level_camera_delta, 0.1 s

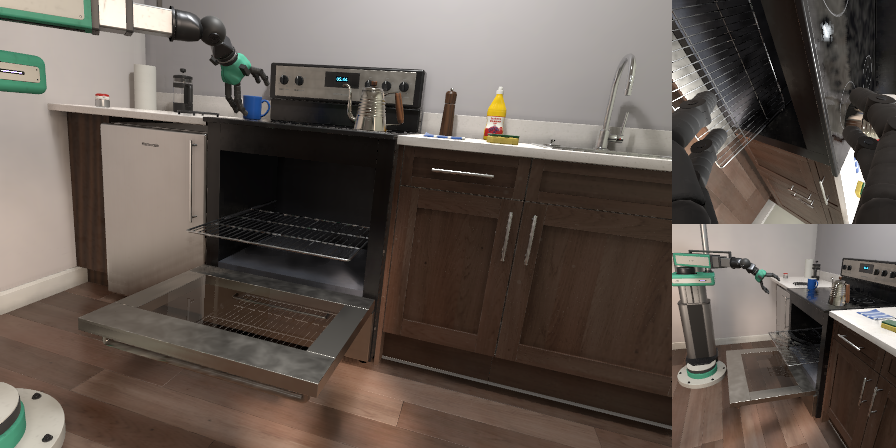R -272 -47 1409, 30 61 74, 43 -77 46, 109, tips 18 -63 147, 18 62 148, -18 62 147, -18 -62 148. Camera 951, 2 24 97, 100 -8 0

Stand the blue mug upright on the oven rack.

R485498520506513510517t500490500i500512499m500512499r500488499
